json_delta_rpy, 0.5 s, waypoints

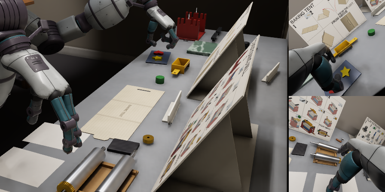R 653 98 915, 0 0 -100, 100 0 0, 119, tips 21 -14 152, 30 130 154, 6 130 155. L 332 879 856, 0 0 -100, -98 -22 0, 28, tips 24 -25 134, 25 -92 135, 8 -54 93. Camera 1214 -277 1299, -58 70 -42, 76 65 4

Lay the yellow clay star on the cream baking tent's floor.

{"right": {"position": {"x": -0.1, "y": -0.1, "z": 0.0}}, "left": {"position": {"x": 1.8, "y": -11.8, "z": -53.2}, "rotation": {"roll": -0.4, "pitch": 0.4, "yaw": 0.4}, "grip": 0.24, "thumb": {"thumb_x": 0.0, "thumb_y": 0.1, "thumb_z": -0.1}, "index": {"index_x": 0.0, "index_y": -0.5, "index_z": 0.2}, "middle": {"middle_x": 0.0, "middle_y": 0.0, "middle_z": -0.7}}}
